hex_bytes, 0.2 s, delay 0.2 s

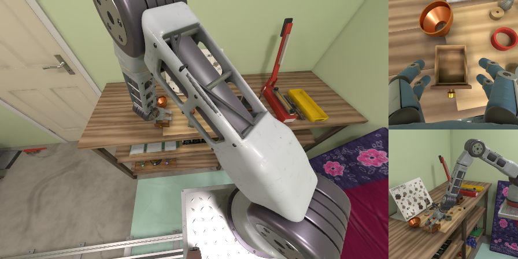R -197 596 530, 3 81 58, 100 0 -4, 105, tips 18 -63 147, 18 58 147, -18 58 147, -18 -58 147. Base. Head -6 54. Camera 672, 0 81 58, 100 0 0

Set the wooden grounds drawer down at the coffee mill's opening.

7E07C78137EC80180335C8007EF7FF80083A7F880083A7F88007C67F8800800800800800
